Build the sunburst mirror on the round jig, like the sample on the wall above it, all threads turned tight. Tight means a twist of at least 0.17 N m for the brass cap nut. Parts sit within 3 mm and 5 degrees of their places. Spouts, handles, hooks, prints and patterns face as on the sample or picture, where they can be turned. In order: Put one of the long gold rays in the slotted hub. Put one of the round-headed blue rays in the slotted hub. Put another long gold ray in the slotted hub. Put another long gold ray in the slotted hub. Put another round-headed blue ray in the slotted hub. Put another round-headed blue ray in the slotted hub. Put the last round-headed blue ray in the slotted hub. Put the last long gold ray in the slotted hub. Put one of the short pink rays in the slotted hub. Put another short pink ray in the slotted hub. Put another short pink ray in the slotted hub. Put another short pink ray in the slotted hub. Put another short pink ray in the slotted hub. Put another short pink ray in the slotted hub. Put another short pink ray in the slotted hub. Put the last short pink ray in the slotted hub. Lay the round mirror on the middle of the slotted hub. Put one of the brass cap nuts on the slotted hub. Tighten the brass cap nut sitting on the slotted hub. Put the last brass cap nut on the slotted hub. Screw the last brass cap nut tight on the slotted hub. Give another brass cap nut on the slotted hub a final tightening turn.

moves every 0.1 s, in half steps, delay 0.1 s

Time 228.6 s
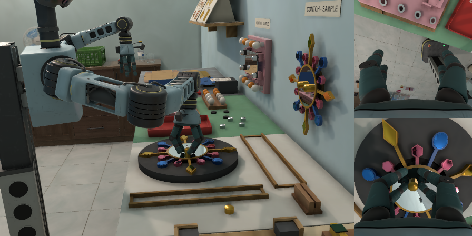C518 R501613516489598481414500552019t519482631i519517631m481519632r481482632e477560455 L439571662500600500533500406112t519566631i519434631m481434631r481566631e366538666

R488500508501610502500m500497499
R492500507500592500500
R494500506500572500500m500497499r500503499
R495498504500548500500
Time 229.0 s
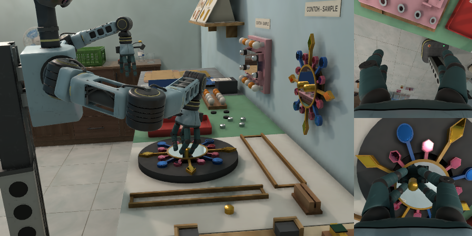C518 R500614517480597491459500591019t519482631i519517631m481518632r481482631e476561454 L439571662500600500533500406112t519566631i519434631m481434631r481566631e366538666

R497498503500528500500
Rr500503499
hold
Rm500496499
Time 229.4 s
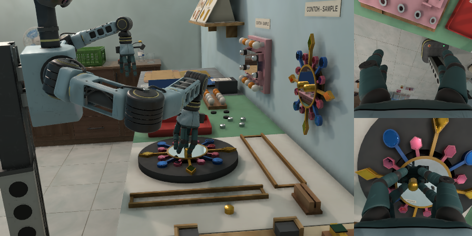C518 R499613518478597494475500597019t519482631i519517631m481518632r481482631e476562453 L439571662500600500533500406112t519566631i519434631m481434631r481566631e366538666

hold
Rt500494500i500507500m500503499r500497499
Rt500493500i500508500m500506498r500494499
Rm500507498r500494499
Rm500506500r500495500
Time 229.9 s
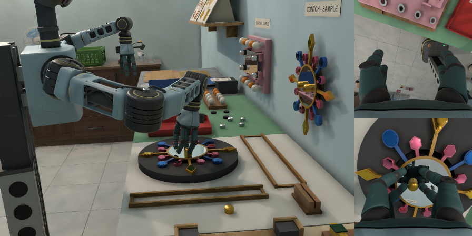C518 R499613518478597494475500597030t519477631i519523631m481521630r481478631e476562453 L439571662500600500533500406112t519566631i519434631m481434631r481566631e366538666

Rm500503501
R499498498t500499500
R499496498
R499492498
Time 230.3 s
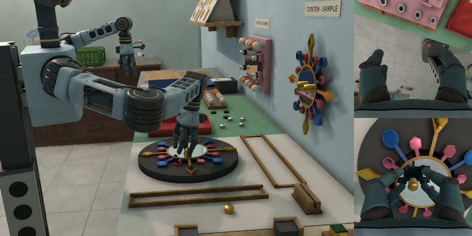C518 R499613518478597494475500597034t519475631i519525631m481525631r481475631e476562453 L439571662500600500533500406112t519566631i519434631m481434631r481566631e366538666

R497486499
R497478499
R497472499
R499468498
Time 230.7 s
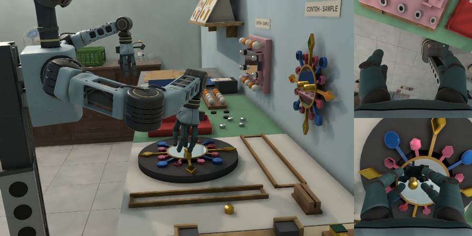C518 R499610518478597494475500597035t519475631i519525631m481525631r481475631e476561453 L439571662500600500533500406112t519566631i519434631m481434631r481566631e366538666

R500466494500496500500i500501500m500501500
R503470478501486502500
R511476456499470503500
R521484428497448505500
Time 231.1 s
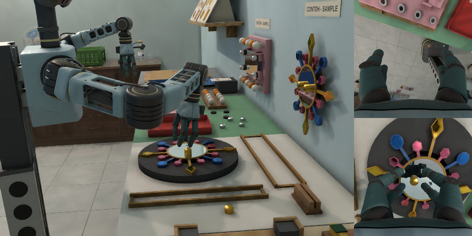C518 R500605516478597493469500595035t519475631i519526631m481526631r481475631e476559452 L439571662500600500533500406112t519566631i519434631m481434631r481566631e366538666

R530492402496428506500
R539496374494408508500
R548498354492394509500
R553498344490384507500
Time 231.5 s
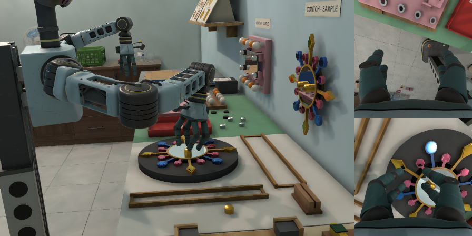C518 R506604497481596481429500570035t519474631i519526631m481526631r481475631e472556446 L439571662500600500533500406112t519566631i519434631m481434631r481566631e366538666

R556500341489380506500
R557514343486378502500
R556528346485378500500
R556536346485376499500
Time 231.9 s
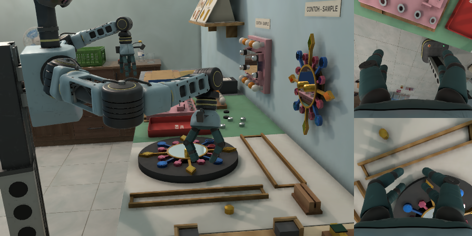C518 R516606471497594467400500510035t519474631i519526631m481526631r481475631e463553436 L439571662500600500533500406112t519566631i519434631m481434631r481566631e366538666

R553538351486378496500
R548534363487388494500
R541528380489400493500
R533522406491420492500
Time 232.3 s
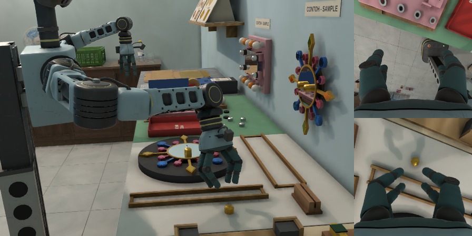C518 R525612448520592467415500448036t519474631i519526631m481526631r481475631e450550427 L439571662500600500533500406112t519566631i519434631m481434631r481566631e366538666

R524518429494440494500
R514512458496462495500
hold
hold
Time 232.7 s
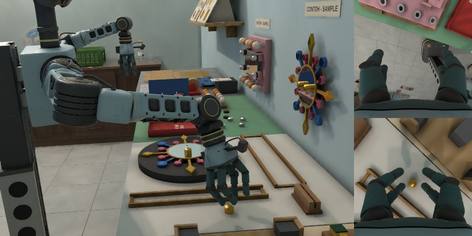C518 R529615439531591471432500427036t519474631i519526631m481526631r481475631e444547424 L439571662500600500533500406112t519566631i519434631m481434631r481566631e366538666

hold
hold
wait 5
R499500503
hold
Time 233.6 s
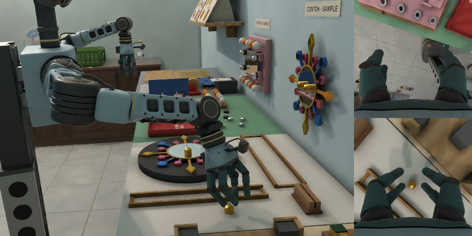C518 R529615439531591471432500426036t519474631i519526631m481526631r481475631e444547424 L439571662500600500533500406112t519566631i519434631m481434631r481566631e366538666

hold
hold
R496502501t500501500i500498500m500498500r500501500
R497508503t500501500i500499500m500499500r500500501
R497518505t500500501
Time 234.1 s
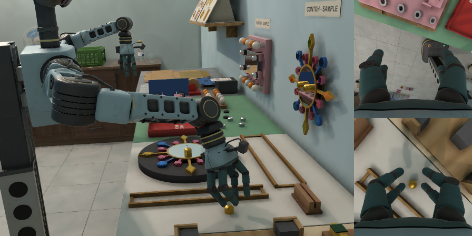C518 R529615440531591471432500426034t519475631i519525631m481525631r481475631e444547424 L439571662500600500533500406112t519566631i519434631m481434631r481566631e366538666

R498526507t500499500
R499528504
R498526501
R498522501
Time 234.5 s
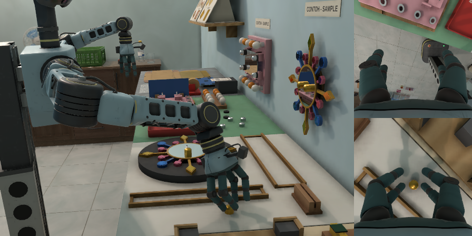C518 R529620440531591471432500426035t519474631i519525631m481525631r481475632e445548424 L439571662500600500533500406112t519566631i519434631m481434631r481566631e366538666

R496516501t500506500i500495500m500495500r500506499
Rt500511500
R498504501t500510500i500495500m500495500r500506500
Rt500505500i500495500m500495500r500505500
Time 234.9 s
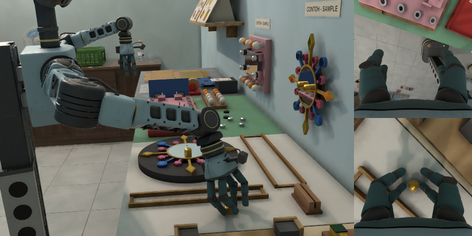C518 R529622441531591471432500426022t519483631i519521631m481521631r481480631e446549425 L439571662500600500533500406112t519566631i519434631m481434631r481566631e366538666

Rt500502500i500495500m500495500r500505500
Rm500495500
Rt500503499i500496498m500496498r500505498
Rt500507497i500491496m500490496r500510496
Rt500510496i500486494m500485494r500516494
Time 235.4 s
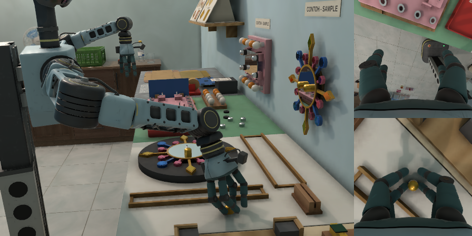C518 R529622441531591471432500426011t519487630i519514630m481518631r481483631e446549425 L439571662500600500533500406112t519566631i519434631m481434631r481566631e366538666

R497498499m500485494r500515494
R497496499r500515494
R497484499t500492504i500509505m500497501r500501501
R499472503500498500500
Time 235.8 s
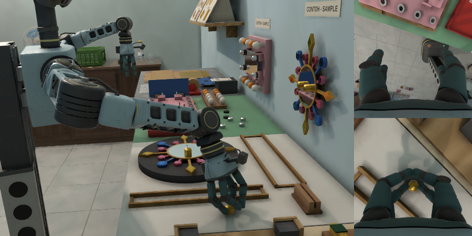C518 R529622440531591471432500426000t519492628i519507627m481518631r481483631e446549425 L439571662500600500533500406112t519566631i519434631m481434631r481566631e366538666

R496458514503488503500t500493503i500509504
R493450530504474505500m500496500r500503500
R489444552506452511500t500499500m500495499r500504499
R486442574508434512500r500505499
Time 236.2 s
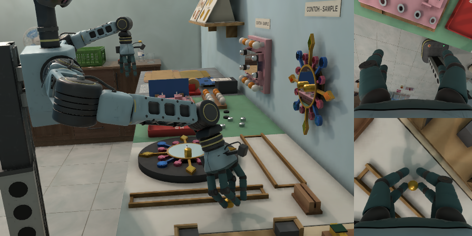C518 R529616443532592475439500421014t519485631i519515631m481518632r481482632e444547424 L439571662500600500533500406112t519566631i519434631m481434631r481566631e366538666

R480442597507414517500
R476444615506402519500m500494498r500506498
R473456626504392518500r500506498
R471474631501388516500r500507498
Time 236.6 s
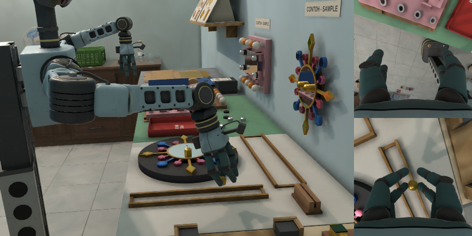C518 R526606460531595494482499402015t519485631i519516631m481517632r481482632e444546424 L439571662500600500533500406112t519566631i519434631m481434631r481566631e366538666

R467490632500386513500m500493498
R464496631499386511500m500493497r500508497
R462498630500386506500
R457500629501386502500e551514528
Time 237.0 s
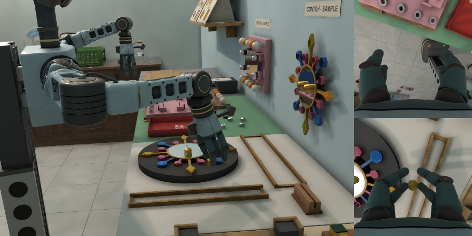C518 R521604482522597510545499411015t519485631i519516631m481517632r481482632e451549427 L439571662500600500533500406112t519566631i519434631m481434631r481566631e366538666

R455500628502388499500m500492497r500508497e552514532
R454498626506388498500r500509497e553510535
R454498624508388498500m500491497
R454498620512388498500
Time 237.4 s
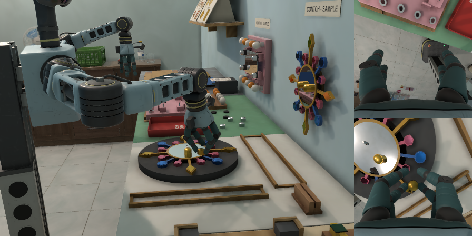C518 R513604503511597522590500456015t519485631i519516631m481517632r481483632e459551433 L439571662500600500533500406112t519566631i519434631m481434631r481566631e366538666

R453502616516388499500r500509497
R456504611519390500500m500490496r500510496
R459510601520398504500
R465516589518410505500
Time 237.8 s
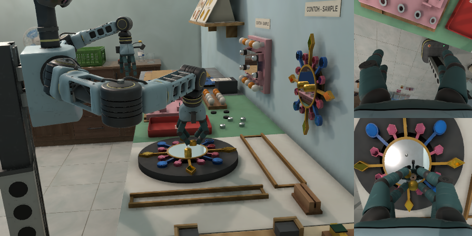C518 R505605525491594532597500525015t519485631i519516631m481517631r481483631e469555442 L439571662500600500533500406112t519566631i519434631m481434631r481566631e366538666

R471520568517428507500m500489496r500511496
R479518551514446506500
R486512530509466503500
Rm500488496
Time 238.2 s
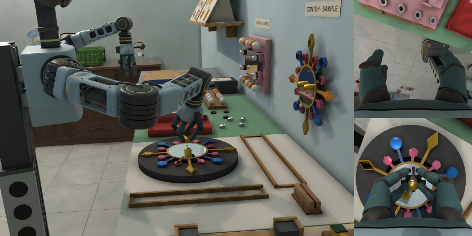C518 R501608535476591534582500557015t519485631i519516631m481517631r481483631e474559450 L439571662500600500533500406112t519566631i519434631m481434631r481566631e366538666

Rr500512496
R497498499500500500500
Rm500487496
hold
Rr500513496
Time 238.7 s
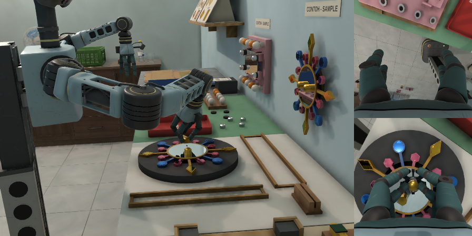C518 R500608535475591534580500559015t519485631i519516631m481517631r481483631e475559451 L439571662500600500533500406112t519566631i519434631m481434631r481566631e366538666

hold
Rm500486495r500514495
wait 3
Rm500485495r500515494
R499500496
hold
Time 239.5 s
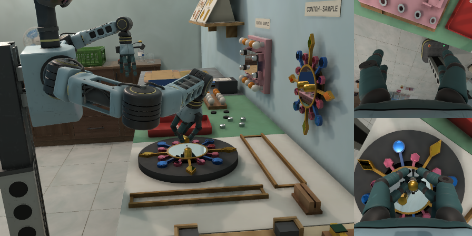C518 R500608535475591534581500559015t519485631i519516631m481517632r481483631e475559451 L439571662500600500533500406112t519566631i519434631m481434631r481566631e366538666

Rm500485494
R499498498m500484494r500516494
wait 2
R499502496
R501508496m500483493r500516493
